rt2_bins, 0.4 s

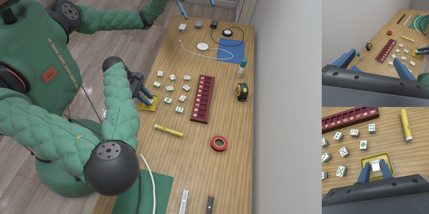R 531 42 25, 66 0 -75, 0 -100 0, 30. L 668 354 290, 57 -64 -51, -82 -45 -36, 110. Camera 741 -577 808, -15 60 -79, 97 25 0

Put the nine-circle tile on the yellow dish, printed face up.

0 125 128 137 128 128 128 171 128 128 128 128 128 128 0
